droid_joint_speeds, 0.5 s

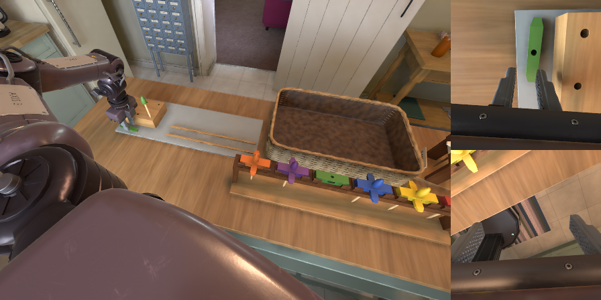R joints 140 50 -141 93 -80 29 122, 496 -363 1175, 0 0 -100, 0 -100 0, 110. L joints 98 84 -128 62 -62 6 -3, 330 705 934, -4 15 -99, 96 27 0, 25. Torso joints 839. Base. Head 36 54. Camera 114 45 1543, 47 35 -81, 59 -80 0

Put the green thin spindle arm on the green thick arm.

[0.00, 0.00, 0.01, 0.00, -0.01, -0.01, 0.00, 0.00, -0.27, -0.09, 0.26, -0.13, -0.01, 0.03, -0.02, 0.77, 0.000, 0.000, 0.000, 0.000, 0.00, 0.00]
